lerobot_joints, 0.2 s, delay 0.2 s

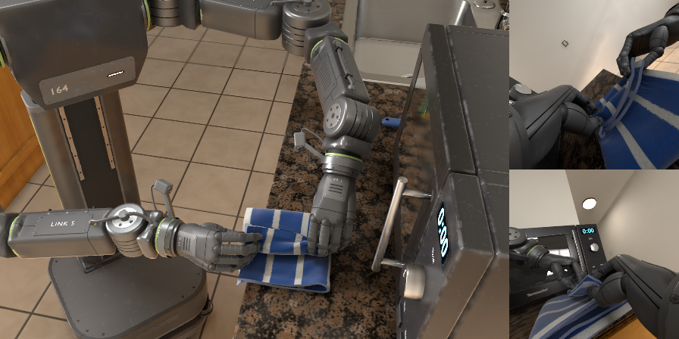R joints 43 21 -60 90 -38 -14 137, 604 82 951, 31 91 -27, 85 -14 52, 0, tips 13 39 101, 18 50 106, 4 49 106, -11 43 102, -24 44 92. L joints 90 41 -95 70 116 -41 -33, 667 166 946, 13 -16 -98, -63 75 -21, 0, tips 15 -37 103, 18 -51 107, 3 -48 106, -11 -40 103, -24 -42 92. Torso joints 667. Camera 1014 -197 1545, -61 42 -67, 55 83 2
{"right_j1.pos": 43.3, "right_j2.pos": 20.8, "right_j3.pos": -59.7, "right_j4.pos": 90.4, "right_j5.pos": -37.6, "right_j6.pos": -14.4, "right_j7.pos": 137.4, "right_grip.pos": 0, "right_thumb_x.pos": 12.7, "right_thumb_y.pos": 38.8, "right_thumb_z.pos": 101.4, "right_index_x.pos": 18.5, "right_index_y.pos": 50.4, "right_index_z.pos": 105.7, "right_middle_x.pos": 3.9, "right_middle_y.pos": 49.3, "right_middle_z.pos": 105.5, "right_ring_x.pos": -11.0, "right_ring_y.pos": 42.5, "right_ring_z.pos": 102.1, "right_little_x.pos": -23.6, "right_little_y.pos": 43.6, "right_little_z.pos": 91.7, "left_j1.pos": 89.9, "left_j2.pos": 41.0, "left_j3.pos": -94.9, "left_j4.pos": 70.1, "left_j5.pos": 116.0, "left_j6.pos": -40.7, "left_j7.pos": -33.1, "left_grip.pos": 0, "left_thumb_x.pos": 15.4, "left_thumb_y.pos": -36.8, "left_thumb_z.pos": 102.6, "left_index_x.pos": 18.5, "left_index_y.pos": -50.8, "left_index_z.pos": 106.6, "left_middle_x.pos": 2.7, "left_middle_y.pos": -47.7, "left_middle_z.pos": 106.2, "left_ring_x.pos": -10.9, "left_ring_y.pos": -39.9, "left_ring_z.pos": 102.7, "left_little_x.pos": -23.7, "left_little_y.pos": -42.0, "left_little_z.pos": 91.8, "t1.pos": 666.9}

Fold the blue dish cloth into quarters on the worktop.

{"right_j1.pos": 43.5, "right_j2.pos": 20.4, "right_j3.pos": -59.2, "right_j4.pos": 89.3, "right_j5.pos": -37.7, "right_j6.pos": -13.5, "right_j7.pos": 137.6, "right_grip.pos": 0, "right_thumb_x.pos": 18.7, "right_thumb_y.pos": 68.9, "right_thumb_z.pos": 80.3, "right_index_x.pos": 16.4, "right_index_y.pos": 26.1, "right_index_z.pos": 93.9, "right_middle_x.pos": 4.2, "right_middle_y.pos": 35.9, "right_middle_z.pos": 99.1, "right_ring_x.pos": -11.0, "right_ring_y.pos": 42.7, "right_ring_z.pos": 102.1, "right_little_x.pos": -23.6, "right_little_y.pos": 43.6, "right_little_z.pos": 91.8, "left_j1.pos": 89.4, "left_j2.pos": 40.4, "left_j3.pos": -94.5, "left_j4.pos": 68.8, "left_j5.pos": 116.4, "left_j6.pos": -40.9, "left_j7.pos": -34.0, "left_grip.pos": 0, "left_thumb_x.pos": 19.2, "left_thumb_y.pos": -70.7, "left_thumb_z.pos": 78.9, "left_index_x.pos": 15.6, "left_index_y.pos": -23.1, "left_index_z.pos": 92.8, "left_middle_x.pos": 4.2, "left_middle_y.pos": -33.6, "left_middle_z.pos": 98.7, "left_ring_x.pos": -10.8, "left_ring_y.pos": -40.5, "left_ring_z.pos": 102.5, "left_little_x.pos": -23.5, "left_little_y.pos": -42.5, "left_little_z.pos": 91.8, "t1.pos": 666.9}
